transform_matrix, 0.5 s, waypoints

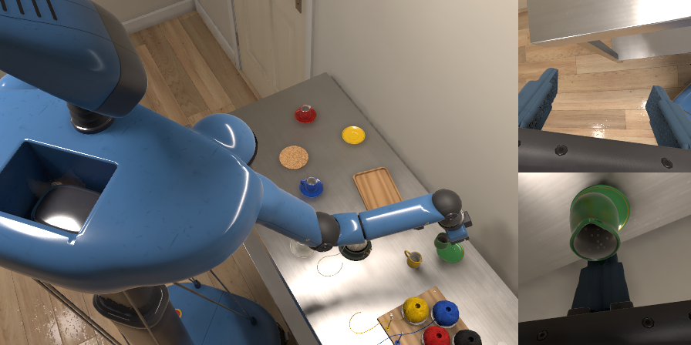R 368 -747 98, 18 -33 -93, 88 47 0, 4. L 431 129 91, 48 -16 -87, -80 -49 -35, 94. Base. Camera -436 -522 1441, 52 24 -82, 33 -94 -6
right matrix: -0.439 0.880 0.180 0.368 0.817 0.474 -0.328 -0.747 -0.374 0.003 -0.927 0.098; gripper: 0.004
left matrix: 0.368 -0.798 0.476 0.431 -0.858 -0.489 -0.157 0.129 0.358 -0.351 -0.865 0.091; gripper: 0.094
base: 0.000 0.000 0.000

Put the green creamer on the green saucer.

right matrix: -0.439 0.880 0.180 0.381 0.817 0.475 -0.328 -0.769 -0.374 0.003 -0.927 0.089; gripper: 0.000
